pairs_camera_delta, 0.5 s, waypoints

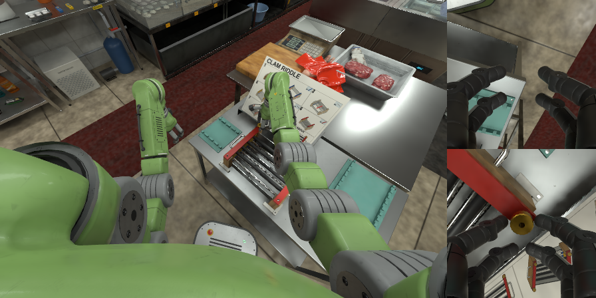R 203 -120 833, 0 50 87, 0 -87 50, 29, tips 18 -22 147, 18 23 147, -18 12 144, -18 -11 144. L -233 -58 739, 1 48 88, -89 -39 23, 35, tips 18 26 147, 18 -25 146, -18 -26 147, -18 26 147. Base. Head 13 60. Camera 784, 0 -50 -87

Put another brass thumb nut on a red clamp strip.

R: position x=+0 y=-8 z=-14 grip=+3 thumb thumb_x=+0 thumb_y=-2 thumb_z=+0 index index_x=+0 index_y=+2 index_z=+0 middle middle_x=+0 middle_y=+12 middle_z=+3 ring ring_x=+0 ring_y=-12 ring_z=+3 | L: position x=+0 y=+0 z=+0 grip=-1 thumb thumb_x=+0 thumb_y=-1 thumb_z=+0 index index_x=+0 index_y=+0 index_z=+0 middle middle_x=+0 middle_y=+0 middle_z=+0 ring ring_x=+0 ring_y=+0 ring_z=+0 | base forward=+0 left=+0 turn_left=+0.0 | head pan=-0.1 tilt=-0.2
